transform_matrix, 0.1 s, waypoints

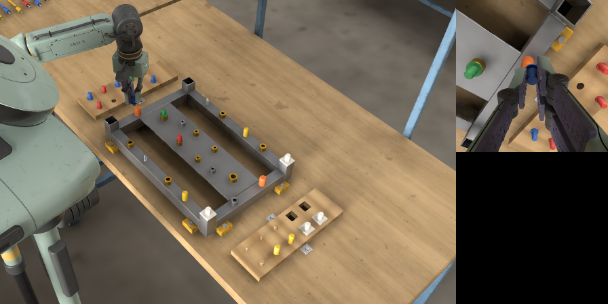R 587 188 115, 1 1 -100, -49 87 0, 10. Base. Camera -139 -736 1146, 54 42 -73, 67 -74 6
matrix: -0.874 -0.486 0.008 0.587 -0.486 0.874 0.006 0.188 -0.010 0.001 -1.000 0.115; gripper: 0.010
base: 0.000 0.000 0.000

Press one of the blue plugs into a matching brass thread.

matrix: -0.879 -0.476 0.000 0.515 -0.476 0.879 0.001 0.122 -0.001 0.001 -1.000 0.120; gripper: 0.000
